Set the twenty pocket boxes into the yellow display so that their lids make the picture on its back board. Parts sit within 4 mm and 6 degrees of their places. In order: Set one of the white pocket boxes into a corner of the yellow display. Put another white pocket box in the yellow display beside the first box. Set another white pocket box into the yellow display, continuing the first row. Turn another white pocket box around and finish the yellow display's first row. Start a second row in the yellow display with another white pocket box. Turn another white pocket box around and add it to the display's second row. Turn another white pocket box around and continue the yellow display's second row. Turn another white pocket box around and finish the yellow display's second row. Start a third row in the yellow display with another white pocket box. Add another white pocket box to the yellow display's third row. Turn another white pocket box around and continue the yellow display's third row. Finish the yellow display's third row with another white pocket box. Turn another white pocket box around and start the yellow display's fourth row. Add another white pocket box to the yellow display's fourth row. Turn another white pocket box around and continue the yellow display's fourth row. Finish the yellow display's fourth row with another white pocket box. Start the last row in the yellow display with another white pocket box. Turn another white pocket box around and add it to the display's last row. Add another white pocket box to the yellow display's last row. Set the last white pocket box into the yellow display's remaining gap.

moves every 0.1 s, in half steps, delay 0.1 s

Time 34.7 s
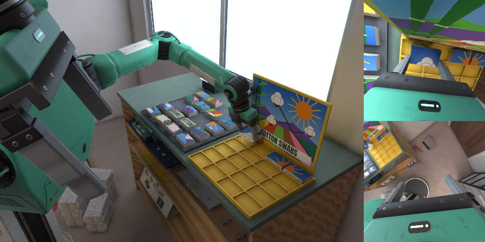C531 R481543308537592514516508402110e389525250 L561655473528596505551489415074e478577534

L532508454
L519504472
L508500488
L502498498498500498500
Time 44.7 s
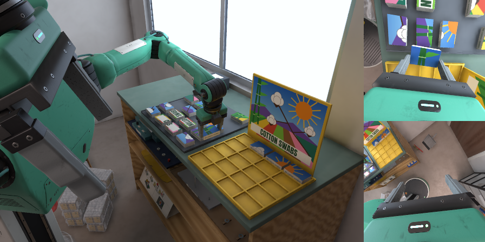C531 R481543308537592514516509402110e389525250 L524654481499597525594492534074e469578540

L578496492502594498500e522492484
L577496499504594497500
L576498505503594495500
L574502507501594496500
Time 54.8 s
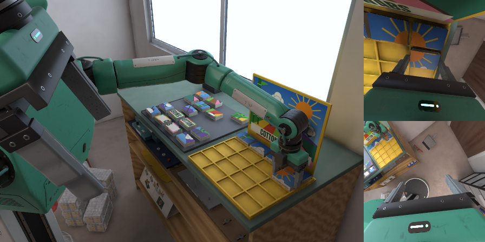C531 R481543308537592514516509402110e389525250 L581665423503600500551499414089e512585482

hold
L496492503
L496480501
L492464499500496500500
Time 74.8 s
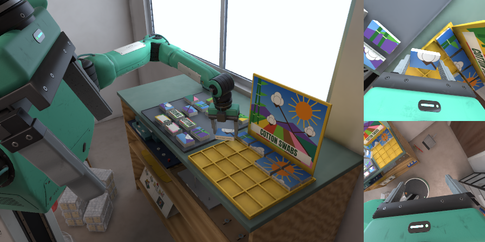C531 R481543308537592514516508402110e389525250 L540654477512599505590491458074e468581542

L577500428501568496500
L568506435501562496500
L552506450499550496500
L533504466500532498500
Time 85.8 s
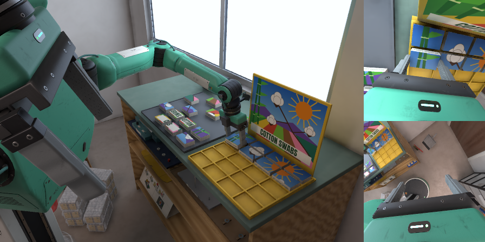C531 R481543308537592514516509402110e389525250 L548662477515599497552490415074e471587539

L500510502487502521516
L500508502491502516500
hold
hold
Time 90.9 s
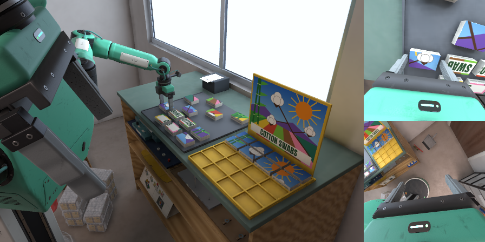C531 R481543308537592514516508402110e390524250 L474665560500600500552500415086e388576552

L498496498502500500497
L498496498500500500497
L498498498500500500497e500508500
L498498500500500500497
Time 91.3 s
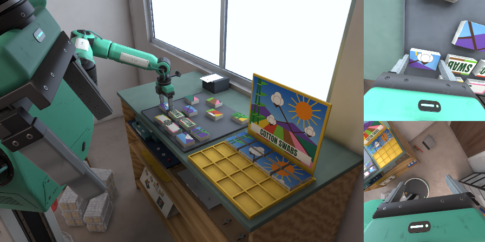C531 R481543308537592514516508402110e390524250 L474665560500600500552500415080e387576552

L498498498500500500497
L498498498500500500497
L498498498500500500497
L498498500500500500497
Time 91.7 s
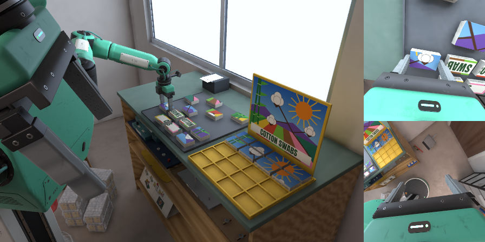C531 R481543308537592514516508402110e390524250 L474665560500600500552500415076e387577552

hold
L498498498500500500497
L498494498
L499476496
L503458491
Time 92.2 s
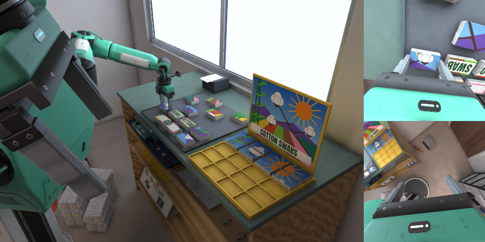C531 R481543308537592514516508402110e390524250 L474664560500600500552500415074e387577552

L514454475500500498500
L526460455
L543474433500500498500e530508509
L554486417500500498500e545512512
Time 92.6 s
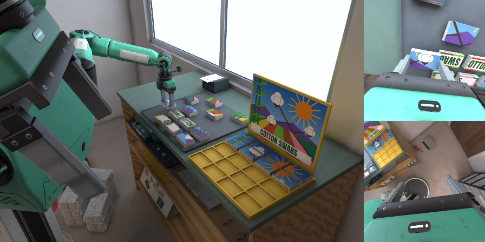C531 R481543308537592514516508402110e390524250 L477656555500600500552500415074e388576552

L559494408499500496500e559512514
L560496404e568510514
L561496406499500496500e577510513
L560500404
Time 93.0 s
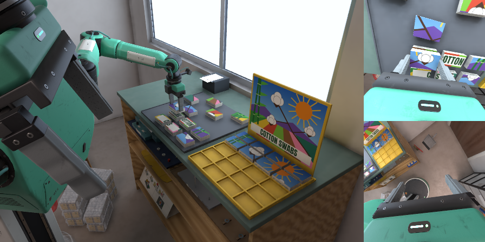C531 R481542308537592514516508402110e390525250 L489654537502600500552499415074e399578555

L560498404499500496500
L560498404
L560498404499500496500
L560498404
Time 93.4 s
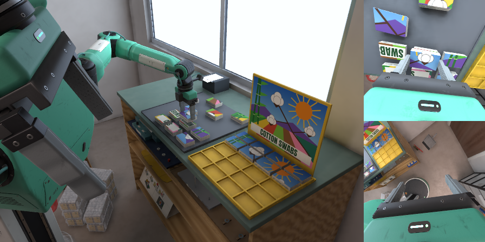C531 R481543308537592514516508402110e390525250 L502655517504600500552498415074e418580556

L561498406499500496500
L561498406
L560498404499502496500
L560496404
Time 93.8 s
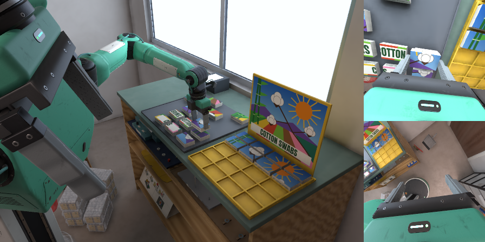C531 R481543308537592514516508402110e389525250 L515655497505600500553497415074e440583553

L560496404499500496500
L561496406e601506454
L561498406499500496500e600504446
L559498406e595506440
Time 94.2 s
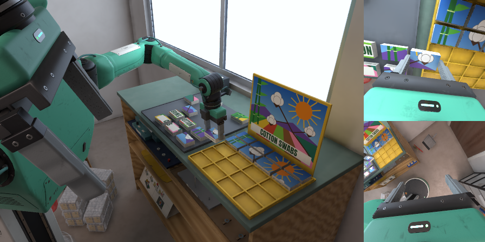C531 R481543308537592514516508402110e389525250 L528655477507600500552496415074e462585545

L558498404499500496500e594508433
L558498404499500496500
L560496404499500496500
L561496406499500496500
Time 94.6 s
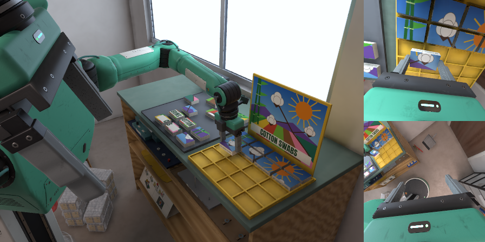C531 R481543308537592514516509402110e389525250 L541655457509600500552495415074e482586531

L559498406
L559498408499502496500
L559498408
L557500409499500496500
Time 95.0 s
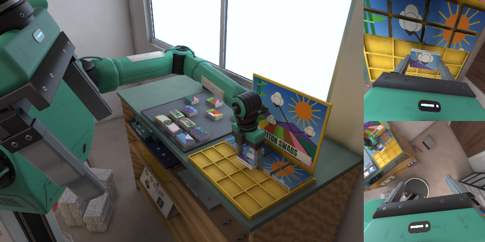C531 R481543308537592514516508402110e389525250 L554655437511599500552494414074e497588514

L552504416
L546506427499500496500
L532506450
L517504471
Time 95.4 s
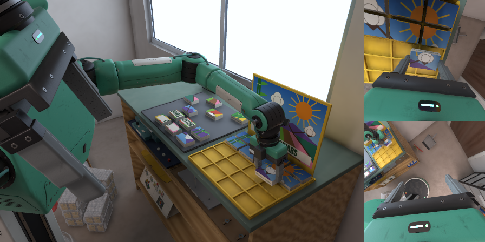C531 R481543308537592514516509402110e389525250 L566656419512599500551494414074e507590495

L506502489500500498500
hold
hold
hold
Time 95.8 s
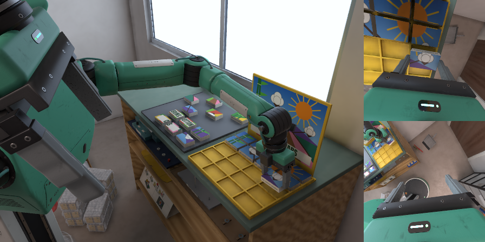C531 R481543308537592514516509402110e389525250 L569657415513599500551493414074e509590491

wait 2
L499498504
hold
L499498504
hold
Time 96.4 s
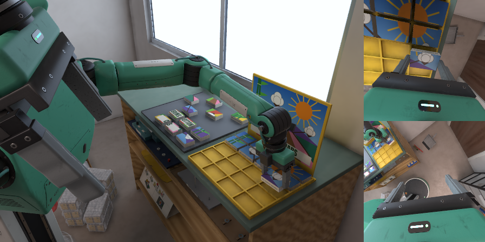C531 R481543308537592514516509402110e389525250 L569657415514599500551493414074e509590491

hold
hold
L499514504
L501528504
L501526504
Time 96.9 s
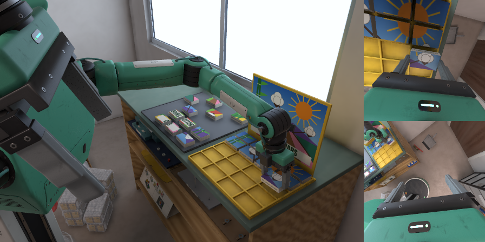C531 R481543308537592514516509402110e389525250 L569659416513599500551493414074e509591491

L500514502
L494508503
L491508504500500502500
L494512503501502516500
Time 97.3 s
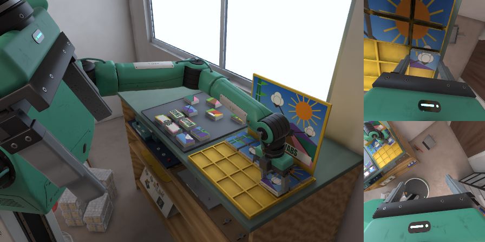C531 R481543308537592514516509402110e389525250 L569662416513599500551493414074e509593491

L500514500499502529516
L500512500500500522500
L500502500499500508500
hold
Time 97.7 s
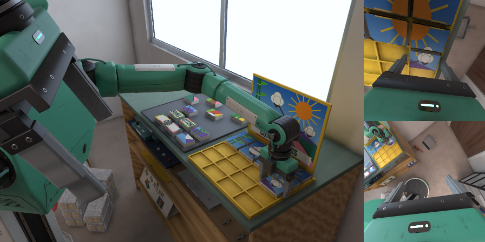C531 R481543308537592514516509402110e389525250 L569665416499600500551501414090e510595487

L496494503
L497480505500500500500
L495464509
L488458526e494472525
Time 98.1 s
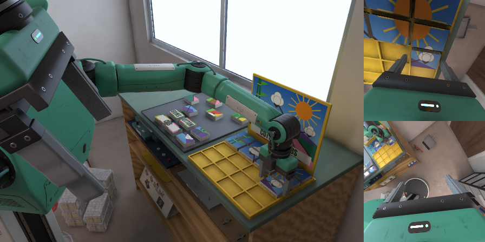C531 R481543308537592514516509402110e389525250 L568662416499600500551500414090e510594487

L476466549e482478550
L462478574e472484572
L455488589e460490586
L451494600e451496592
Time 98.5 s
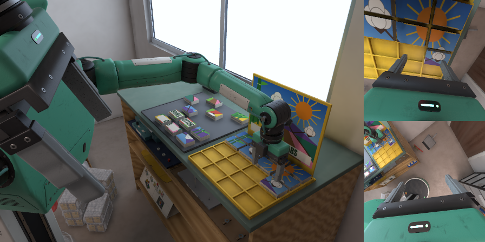C531 R481543308537592514516509402110e389525250 L563657428499600500551500414090e506589497

L449496602500502500500
L449500600
L449498600
L449498602
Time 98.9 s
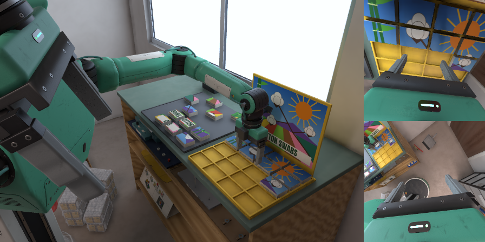C531 R481543308537592514516509402110e389525250 L553656449500600500550500414090e495588517

L449498602
L449500600
L449500600
L449498600502502500500
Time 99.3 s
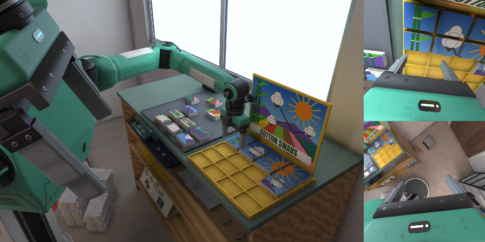C531 R481543308537592514516509402110e389525250 L542656470500600500550500414090e479588533

L449498600
L449498600
L449498600
L448498599
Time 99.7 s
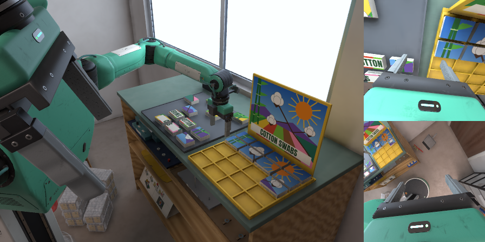C531 R481543308537592514516509402110e389525250 L532656492500600500549500413090e461586546

L448500599
L449500600500502500500
L449498600
L449496600
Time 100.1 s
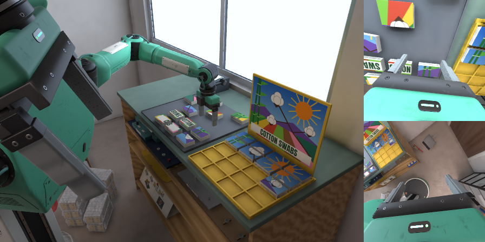C531 R481543308537592514516509402110e389525250 L521656513500600500549500413090e442584553

L448498599
L448498599e427490511
L448500599e432494508
L453502590e442496504
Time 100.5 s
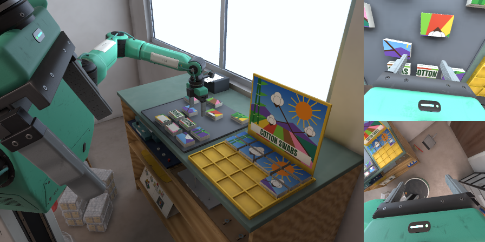C531 R481543308537592514516509402110e389525250 L510656534500600500549499413090e425580556

L459504576502502500500e456498502
L471502554
L483500531
L490500514500500502500
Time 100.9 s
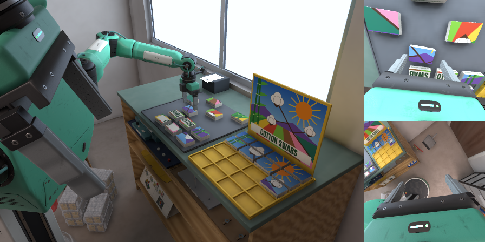C531 R481543308537592514516508402110e389525250 L503657548501600500548500412090e414580556

hold
L498498498500500500500
hold
L498500498
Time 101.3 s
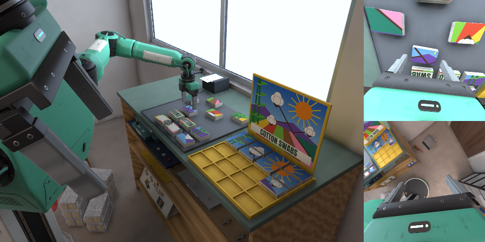C531 R481543308537592514516508402110e390525250 L503657550500600500548500412090e413580556

L498512500
L498526500
L498532500
L500528500
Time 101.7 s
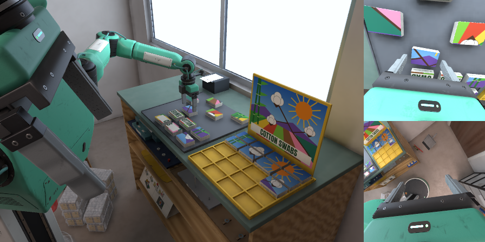C531 R481543308537592514516508402110e389525250 L503660550500600500548500412090e414580556

L498516500
hold
hold
L500496498500500500497
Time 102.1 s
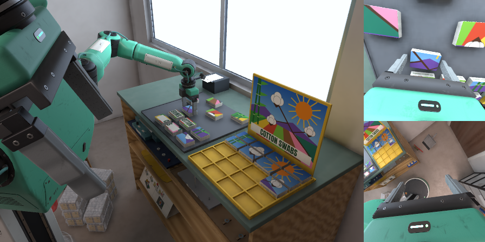C531 R481543308537592514516508402110e389525250 L503665550500600500548500412090e415580556

hold
L500498498500500500497
L498498498
L498498498500500500497
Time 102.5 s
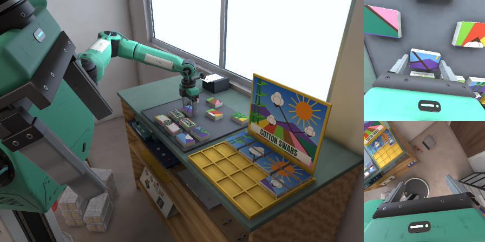C531 R481543308537592514516508402110e389525250 L503665550500600500548500412084e415580556

hold
L498496500500500500497
hold
L498498498500500500497
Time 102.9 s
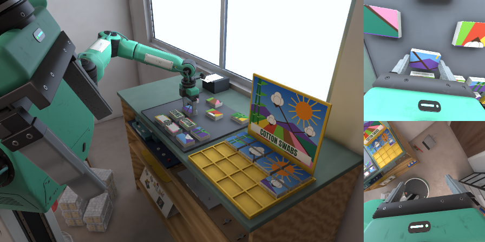C531 R481543308537592514516508402110e389525250 L503664550500600500548500412078e415580556

L498498498
L498498498502500500497
hold
L498494498500500498497
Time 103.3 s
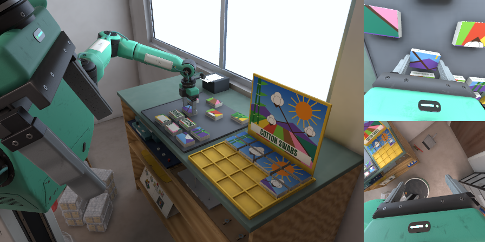C531 R481543308537592514516508402110e389525250 L503664550500600500548501412075e415580556

L500476498
L503456491
L511452472
L522460449500500498500
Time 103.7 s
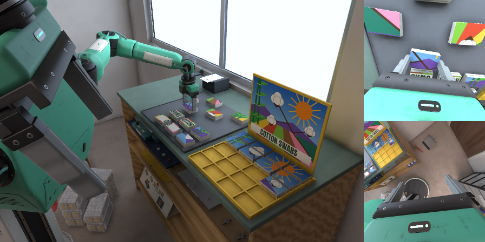C531 R481543308537592514516508402110e389525250 L503659549500600500548500412074e414579556

L533472425500498498500
L543484409499498496500
L547494398
L549496396499500496500
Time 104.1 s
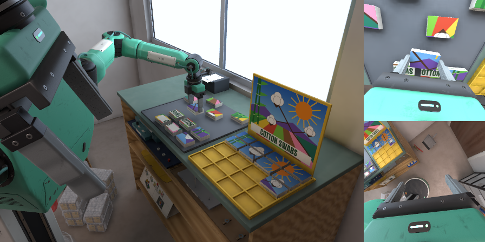C531 R481543308537592514516508402110e389525250 L511654532502600500549499413074e421580556

L548498394497498494500
L548498394
L549498396499498496500
L549498396499500494500
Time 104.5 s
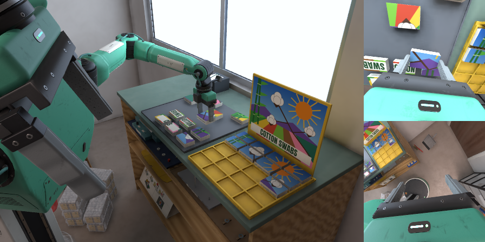C531 R481543308537592514516508402110e389525250 L522654510505600499550497413074e436582554

L547498396499500494500e588508472
L547496396e590502468
L548496394497498496500
L549498396497498494500
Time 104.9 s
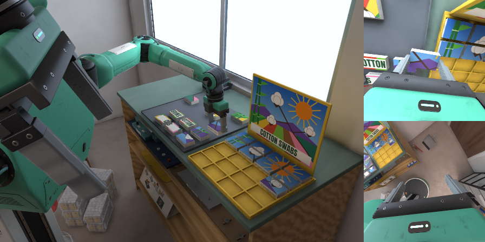C531 R481543308537592514516508402110e389525250 L532654489508600499550495413074e454584548

L549498396
L549496396499500494500
L548496394499500494500
L547498398499498494500
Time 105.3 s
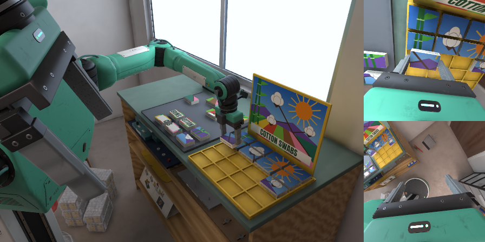C531 R481543308537592514516508402110e389525250 L543654466511599498550492414074e473586538

L547500396e579504429
L547500398497500496500
L542502407497500494500
L535506421
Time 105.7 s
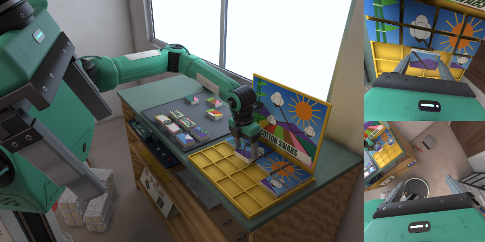C531 R481543308537592514516509402110e389525250 L553655445513599497551490414074e490588523

L525506445
L514502467500500498500
L506500487
L499500496500500498500
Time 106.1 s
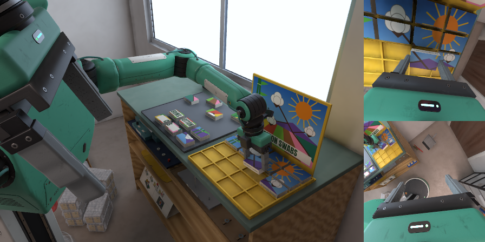C531 R481543308537592514516509402110e389525250 L558656434515599497551489415074e498590513

hold
hold
L498514500
L496530499502500500500
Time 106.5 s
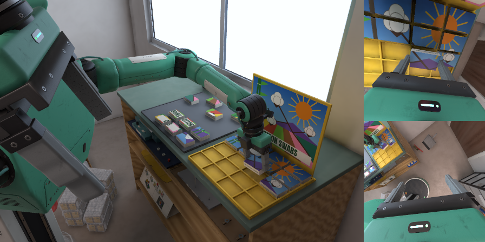C531 R481543308537592514516509402110e389525250 L558656434516599497551489415074e498590512

L496528501
L498514500
L494506503
L492508503498500502500
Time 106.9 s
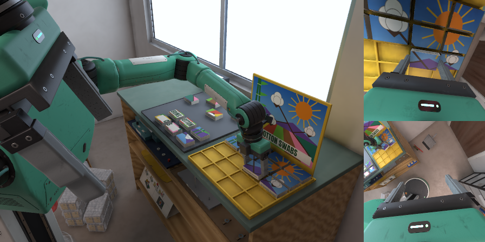C531 R481543308537592514516509402110e389525250 L558662434516599498551490415074e498592512

L494510503492502512500
L500510502487502521516
L500508500491502516500
hold
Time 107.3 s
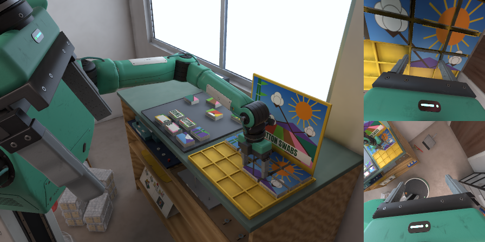C531 R481543308537592514516509402110e389525250 L558664434506599492551490415090e498594512

hold
L498494502500500500500
L497480505500498502500
L495466505500494500500
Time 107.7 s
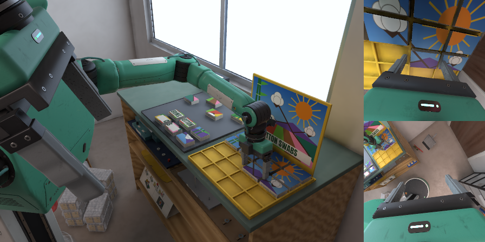C531 R481543308537592514516509402110e389525250 L557663434505599491551490414090e498594511

L484464513500478500500
L470470526500458500500
L456478538502438502500e472484539
L448488548502424502500e467484544
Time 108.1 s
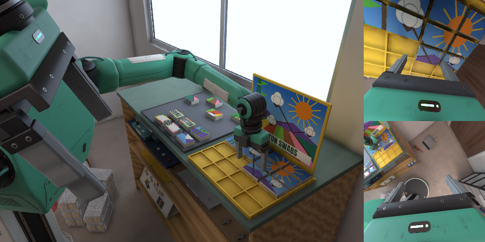C531 R481543308537592514516509402110e389525250 L553657438506600493568490428090e496591515

L440494553500416502500
L436500554500412502500
L438498554501410504500
L438500552499410504500
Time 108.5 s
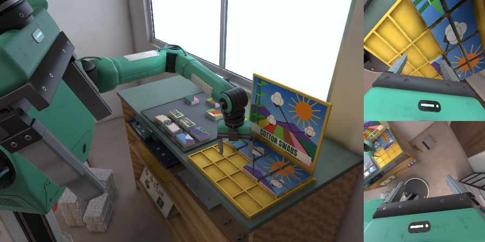C531 R481543308537592514516509402110e389525250 L541656449508600498598492480090e487589526

L438500552498410502500
L436498552498412502500
L436498552499412504500e448494540
L436500552499412504500e448488538
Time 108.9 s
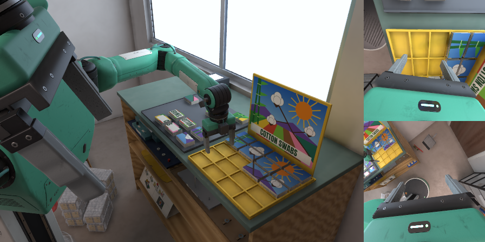C531 R481543308537592514516509402110e389525250 L528656460505600502590495544090e477590535

L438500552498410502500
L438498552498410502500
L436498552496412503500
L436500552496412501500
